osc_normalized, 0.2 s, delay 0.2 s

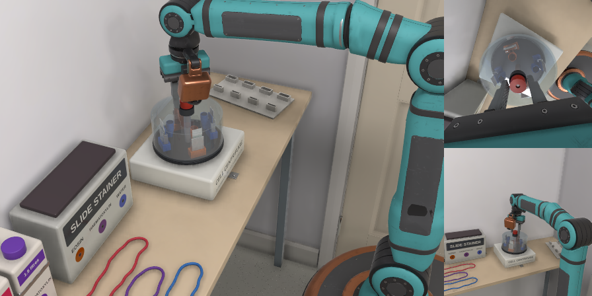R 629 -129 201, 1 0 -100, -88 -48 -1, 39. Camera 343 1014 943, 14 -79 -60, -99 -17 0

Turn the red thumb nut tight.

[0.000, 0.000, 0.000, 0.000, 0.000, 0.000, 1.00]
